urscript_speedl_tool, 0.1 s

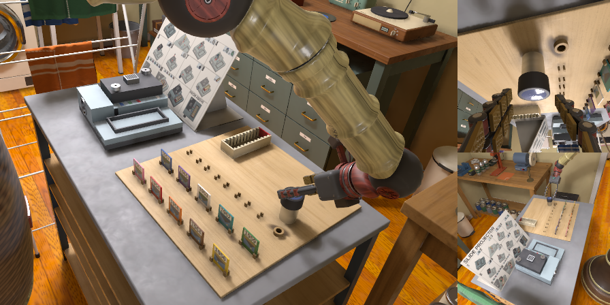R 212 564 672, -34 70 62, -88 0 -48, 66. Base. Camera 671, 6 58 81, 100 -10 0

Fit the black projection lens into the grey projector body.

speedl(in_tool([0.040, 0.005, 0.041, 0.00, 0.00, 0.00]), a=5)
rq_move(128)
set_base([0.000, 0.000, 0.00])
